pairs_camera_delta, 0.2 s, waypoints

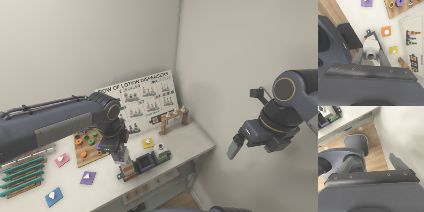R 261 129 421, 0 72 69, 99 -12 12, 110. L -147 164 542, 0 73 69, 8 -69 72, 45. Base. Camera 697, 0 -72 -69

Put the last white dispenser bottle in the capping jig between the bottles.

R: position x=+0 y=+0 z=+0 | L: position x=+43 y=-11 z=+19 rotation rx=+0.5 ry=-12.1 rz=-11.4 grip=-4 | base forward=+0 left=+0 turn_left=+0.0
